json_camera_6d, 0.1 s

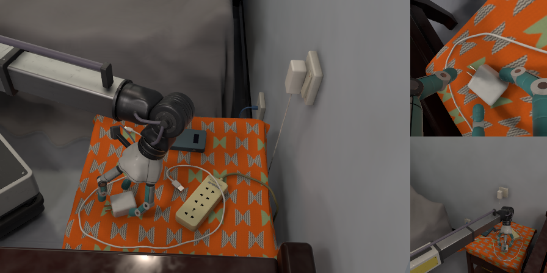R -182 131 919, -49 70 52, 80 13 59, 66, tips 0 -41 147, 35 20 147, -35 20 147. Camera 1382, 6 -67 -74
{"arm": {"position": [-0.182, 0.131, 0.919], "rotation": [-0.340, -0.705, 0.622, 0.800, 0.131, 0.585], "gripper": 0.066, "thumb": [0.000, -0.041, 0.147], "index": [0.035, 0.020, 0.147], "middle": [-0.035, 0.020, 0.147]}}

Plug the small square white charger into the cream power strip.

{"arm": {"position": [-0.183, 0.145, 0.934], "rotation": [-0.332, -0.707, 0.625, 0.802, 0.136, 0.581], "gripper": 0.066, "thumb": [0.000, -0.041, 0.147], "index": [0.035, 0.020, 0.147], "middle": [-0.035, 0.021, 0.147]}}
